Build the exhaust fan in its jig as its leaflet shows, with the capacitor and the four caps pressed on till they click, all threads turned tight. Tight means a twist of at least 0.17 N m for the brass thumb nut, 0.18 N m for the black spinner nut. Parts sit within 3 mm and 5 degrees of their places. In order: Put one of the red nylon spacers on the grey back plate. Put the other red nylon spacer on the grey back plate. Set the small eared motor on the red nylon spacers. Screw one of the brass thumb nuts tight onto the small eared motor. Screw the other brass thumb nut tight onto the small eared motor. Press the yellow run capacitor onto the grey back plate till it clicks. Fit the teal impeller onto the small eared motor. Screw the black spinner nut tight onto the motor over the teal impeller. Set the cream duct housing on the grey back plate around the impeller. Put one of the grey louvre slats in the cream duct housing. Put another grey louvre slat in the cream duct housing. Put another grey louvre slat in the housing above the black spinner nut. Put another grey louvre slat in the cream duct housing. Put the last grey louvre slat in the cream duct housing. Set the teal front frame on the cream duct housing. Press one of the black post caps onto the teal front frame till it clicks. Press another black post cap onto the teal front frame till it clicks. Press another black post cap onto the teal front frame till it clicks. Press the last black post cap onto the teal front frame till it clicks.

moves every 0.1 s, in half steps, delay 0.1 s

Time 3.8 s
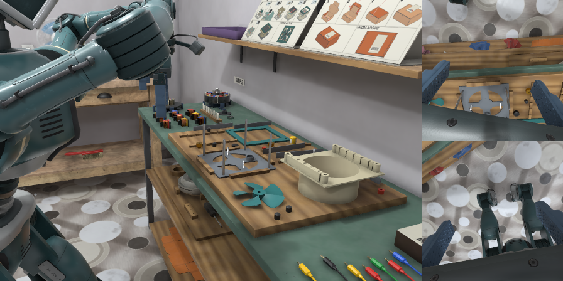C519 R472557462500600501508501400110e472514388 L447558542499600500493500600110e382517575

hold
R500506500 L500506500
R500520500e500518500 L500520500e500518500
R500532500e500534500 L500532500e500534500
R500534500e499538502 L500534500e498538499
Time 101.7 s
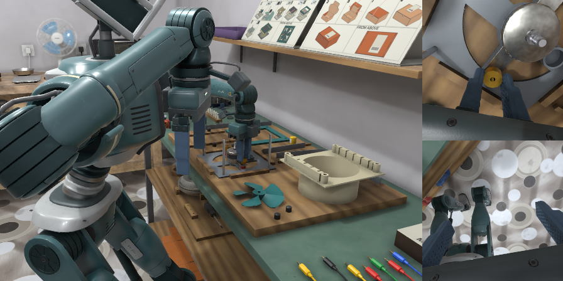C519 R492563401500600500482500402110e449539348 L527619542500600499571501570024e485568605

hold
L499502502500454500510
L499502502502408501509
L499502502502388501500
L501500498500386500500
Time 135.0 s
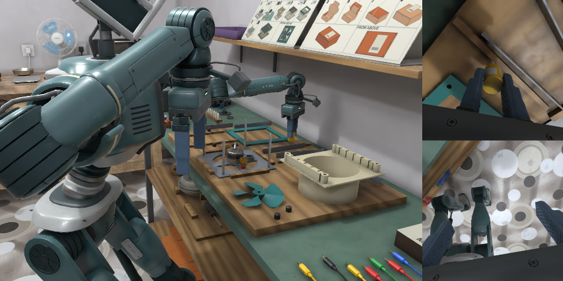C519 R492563401500600500482500402110e449539348 L578616597501600499441500419023e503571592

L415486427499472502500
L413488426499472502500
L415488424499472502500
L416488425499472502500
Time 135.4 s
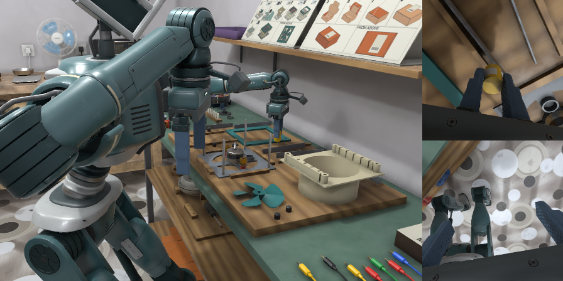C519 R492563401500600500482500402110e449539348 L561612583501600501458501409023e488570602

L418488427499472502500
L421488429497474500500
L432498441496478502500
L452516458497484503500
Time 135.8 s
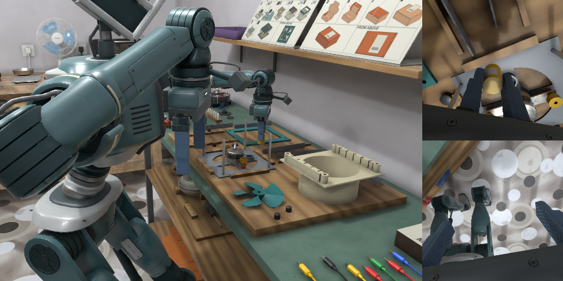C519 R492563401500600500482500402110e449539348 L543610568501600501476501403023e480563607

L472530474499490502500
L489536488
L497528497500498500500
L500514500
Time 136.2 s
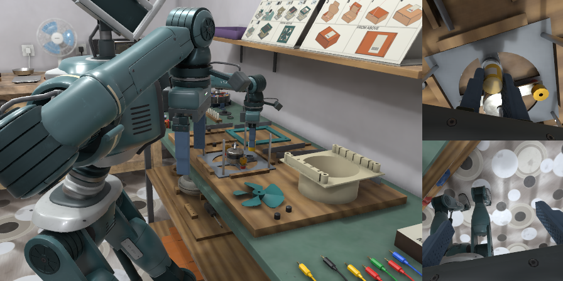C519 R492563401500600500482500402110e449539348 L536615562500600500484500401023e477562609

hold
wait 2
L499502502
L496504502
L493506502498500499500
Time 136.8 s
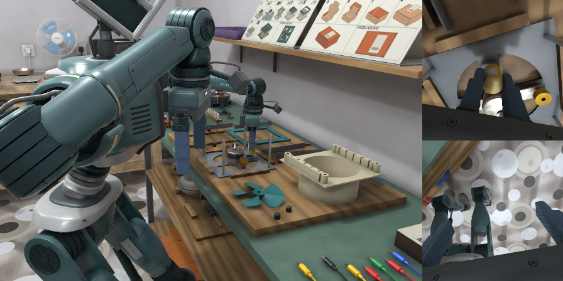C519 R492563401500600500482500402110e449539348 L536617562500600500484500401023e477562609

L493506502
L496508502
L499508502
L500510503
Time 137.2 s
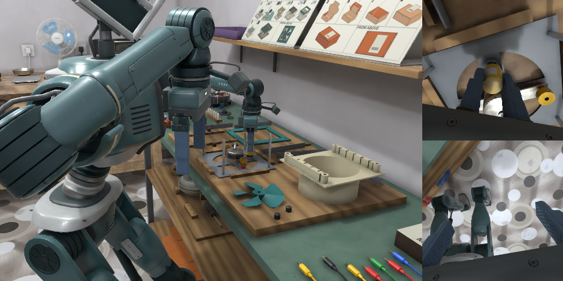C519 R492563401500600500482500402110e449539348 L534618562500600500484500401023e476560609

L500510500
L500508500
L500508500
L500510500
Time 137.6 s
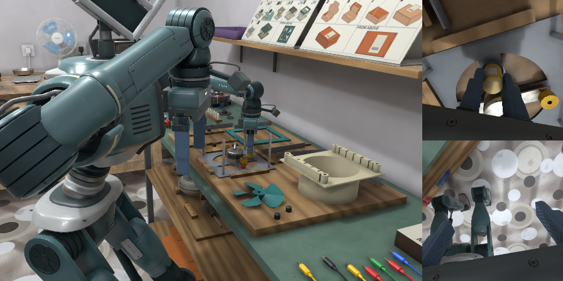C519 R492563401500600500482500402110e449539348 L534620562500600500484500401023e476561609

L500510500
L500500500
hold
hold
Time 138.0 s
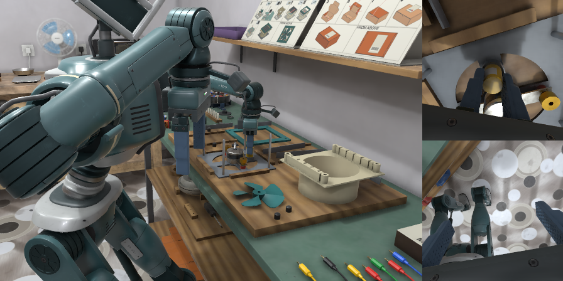C519 R492563401500600500482500402110e449539348 L534621562500600500484500401023e475561609

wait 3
L502508501
L500518500
L500524500
L500526500
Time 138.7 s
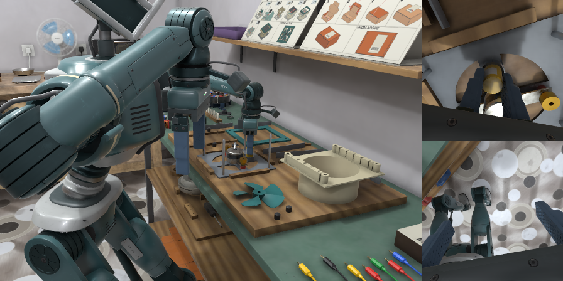C519 R491563401500600500482500402110e449539348 L534621562500600500484500401023e476561609

hold
hold
L502516501
L502512501
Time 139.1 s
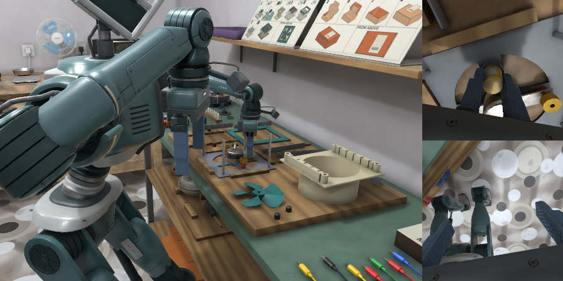C519 R491563401500600500482501402110e449539348 L534622562501600500484500401023e476561609

L502510501
hold
hold
L500504500500500500510
L502500501
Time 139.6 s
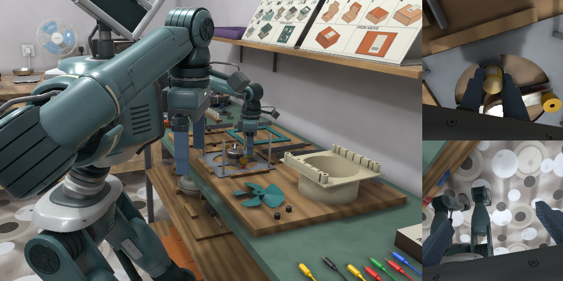C519 R492563401500600500482500402110e449539348 L534622562500600500484500401023e476561609

L502490501
L500480500
L500476500
L500478500
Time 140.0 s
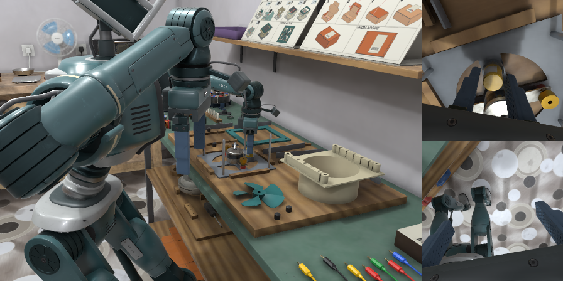C519 R492563401500600500482500402110e449539348 L534619562500600500484500401033e475560609

L500478500
L500480500
L500488500502500501500
hold
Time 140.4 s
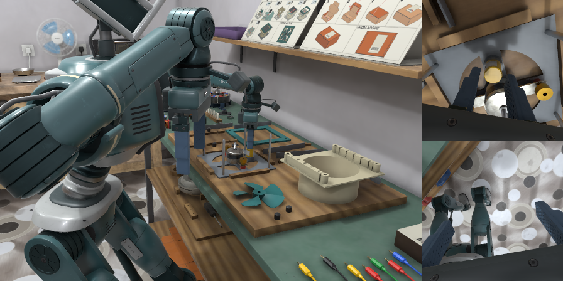C519 R492563401500600500482500402110e449539348 L534615563500600500484500401033e475559609

hold
hold
L500500500500500500467
hold
hold
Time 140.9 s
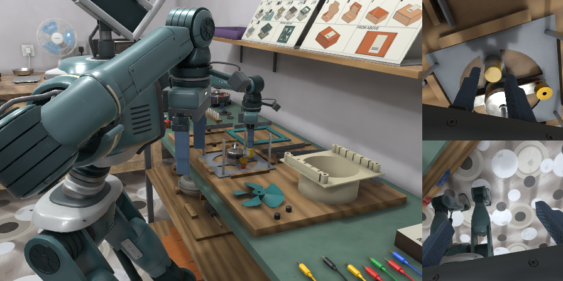C519 R492563401500600500482500402110e449539348 L534615562500600500484500401030e476560609

hold
hold
hold
hold
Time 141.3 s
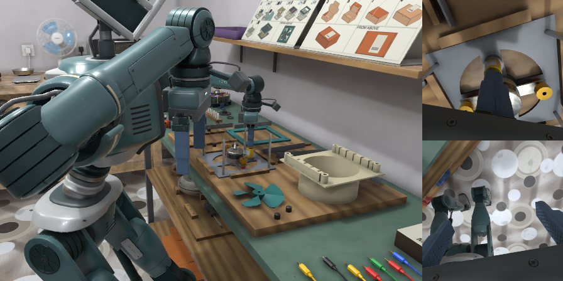C519 R492563401500600500482500402110e449539348 L534615562500600500484500401000e476560609

hold
L500504500
L500510500
L500518500
L500522500
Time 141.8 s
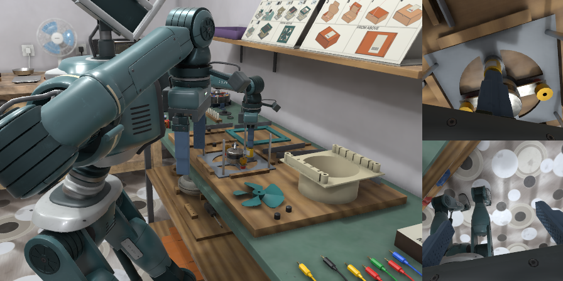C519 R492563401500600500482500402110e449539348 L534616562500600500484500401000e476560609

L500522500
L499530502
L499534502
hold
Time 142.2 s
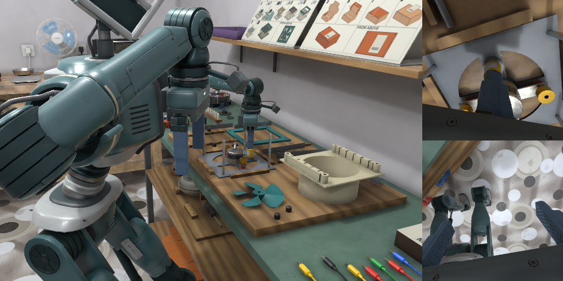C519 R491563401500600500482501402110e449539348 L534617562501600500484501401000e476560609

L500518500
L500504500
L500492500
L500482500
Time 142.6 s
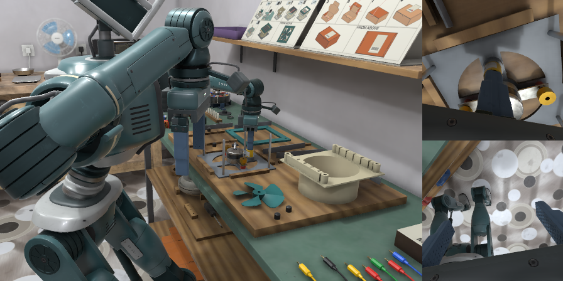C519 R492564401500600500482500402110e449540348 L534618562500600500484500401000e476561609

L500480500
hold
hold
L500500500
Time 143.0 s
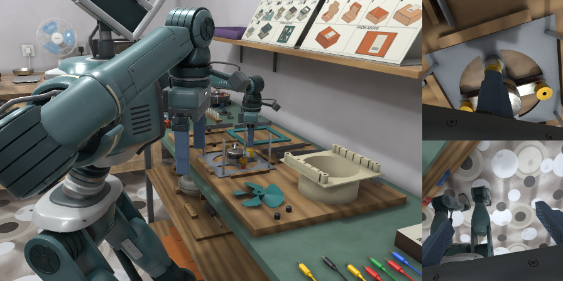C519 R492563401500600500482500402110e449539348 L534615562500600500484500401000e476560609

hold
L500500500500500500534
hold
L500500500498500499500
hold
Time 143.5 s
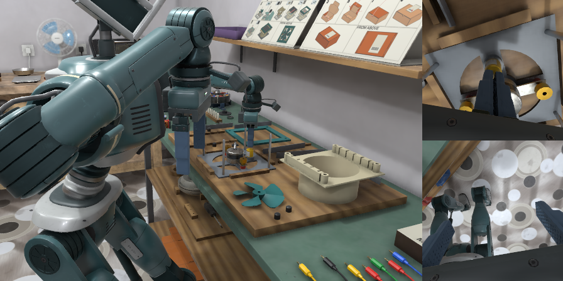C519 R492563401500600500482500402110e449539348 L534615562500600500484500401007e476560609

hold
hold
L500506500
L500516500
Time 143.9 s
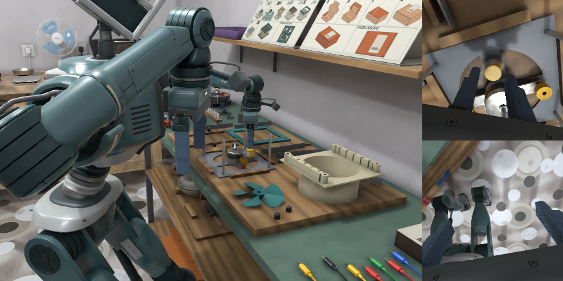C519 R492563401500600500482500402110e449539348 L534615562501600500484500401034e475559609

L500524500
L500524500
L500524500
L500524500
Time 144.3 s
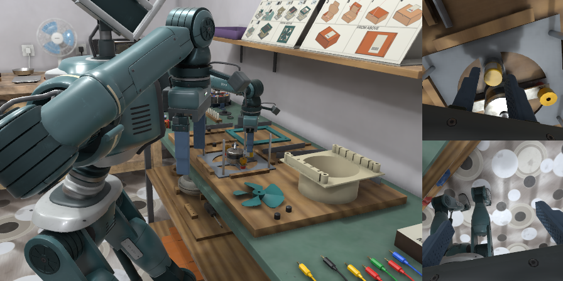C519 R492563401500600500482500402110e449539348 L534619562500600500484500401034e475560609

L499520502
hold
hold
hold
